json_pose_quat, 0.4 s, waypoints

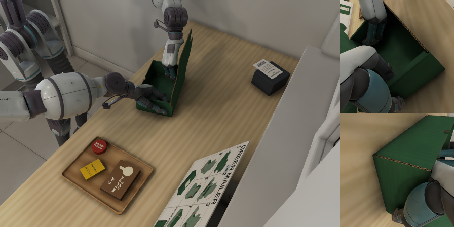R 650 -61 35, 85 -6 -52, -9 96 -25, 5, tips 17 50 153, 29 77 153, 6 74 153. L 605 168 31, 18 19 -97, -13 98 17, 4, tips 21 -47 151, 29 -71 152, 6 -71 152. Base. Camera 945 -738 928, -23 59 -78, 92 39 2
{"right": {"position": [0.650, -0.061, 0.035], "rotation": [0.482, -0.101, 0.866, -0.091], "gripper": 0.005, "thumb": [0.017, 0.050, 0.153], "index": [0.029, 0.077, 0.153], "middle": [0.006, 0.074, 0.153]}, "left": {"position": [0.605, 0.168, 0.031], "rotation": [0.097, -0.058, 0.990, 0.089], "gripper": 0.004, "thumb": [0.021, -0.047, 0.151], "index": [0.029, -0.071, 0.152], "middle": [0.006, -0.071, 0.152]}, "base": [0.000, 0.000, 0.000]}

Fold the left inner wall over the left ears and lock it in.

{"right": {"position": [0.650, -0.062, 0.022], "rotation": [0.505, -0.100, 0.852, -0.097], "gripper": 0.000, "thumb": [0.024, 0.074, 0.144], "index": [0.030, 0.067, 0.150], "middle": [0.006, 0.070, 0.152]}, "left": {"position": [0.607, 0.169, 0.031], "rotation": [0.095, -0.057, 0.990, 0.090], "gripper": 0.000, "thumb": [0.025, -0.072, 0.141], "index": [0.029, -0.062, 0.149], "middle": [0.007, -0.065, 0.150]}}
